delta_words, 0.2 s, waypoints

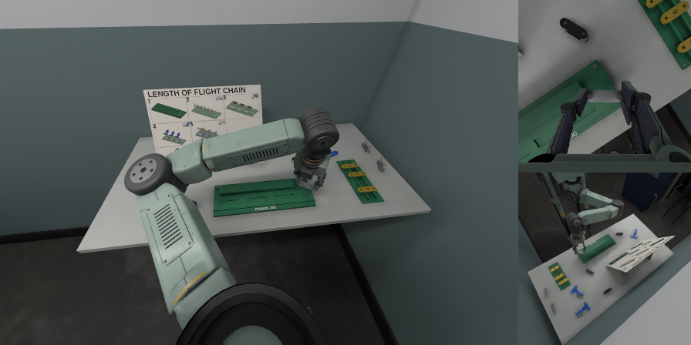R 158 445 412, 14 94 30, 89 1 -45, 54. Base. Camera 529, 0 71 71, 100 0 0

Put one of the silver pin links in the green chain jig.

R left 19 up 1 near 6 ccw 9 close 9 B500500500
